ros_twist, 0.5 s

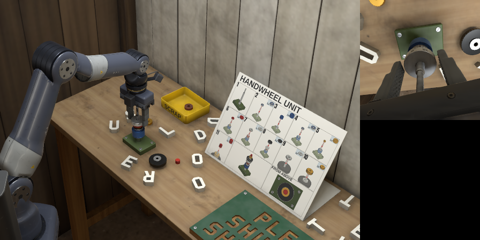R 439 -364 933, 0 1 -100, -69 -72 0, 54. Base. Camera -1140 -375 2153, 79 -6 -61, -8 -100 0

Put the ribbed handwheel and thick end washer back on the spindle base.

twist: {linear: {x: -0.022, y: 0.019, z: 0.017}, angular: {x: 0.00, y: 0.00, z: 0.00}}
gripper: {position: 0.059}
cmd_vel: {linear: {x: 0.000, y: 0.000}, angular: {z: 0.000}}
